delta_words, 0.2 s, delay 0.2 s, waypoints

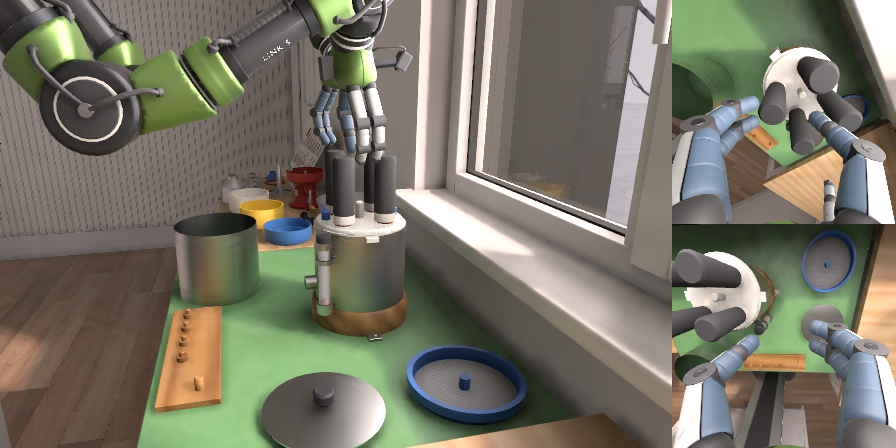R 33 106 725, 9 99 7, 29 4 -96, 55, tips 0 -37 146, 12 35 146, -12 35 146. L 15 114 905, 0 100 0, 85 0 -53, 55, tips 0 37 145, 12 -35 147, -12 -35 146. Base. Camera 452, 0 29 96, 100 1 0

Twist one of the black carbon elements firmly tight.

R right 1 open 1t500499500i500501500m500499500 L left 16 near 3 ccw 9 open 1t500501500i500500499m500499500 B500500500
